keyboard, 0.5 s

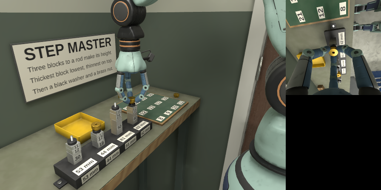R -38 246 576, 0 100 -1, 28 -1 -96, 20, tips 0 -18 146, 16 9 147, -15 10 146. Base. Camera 354, 0 38 92, 100 1 0

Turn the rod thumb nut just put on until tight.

> d1 s1 e64 x15 thumb 0 3 -2 index -4 -2 -3 middle 4 -3 -3
